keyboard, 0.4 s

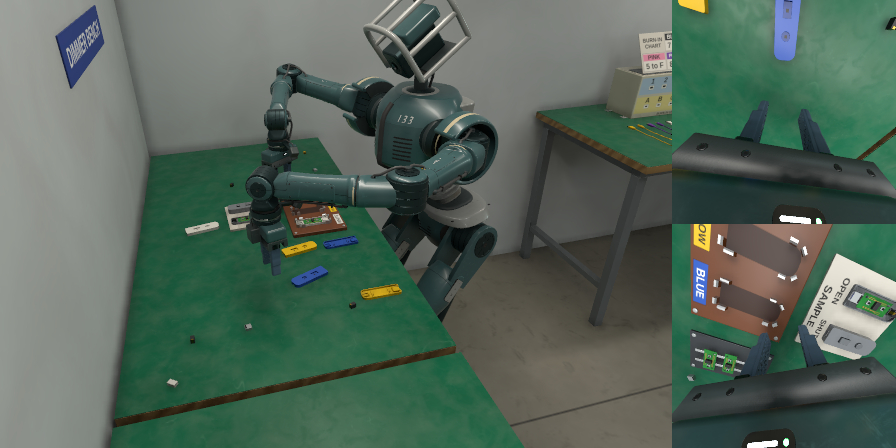R -186 686 1441, 0 100 0, -64 0 -77, 40. L -165 668 972, 0 100 0, 48 0 -88, 43. Base. Camera 1560, -1 50 87, 100 2 0

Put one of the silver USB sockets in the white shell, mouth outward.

R> a31 w104 e38
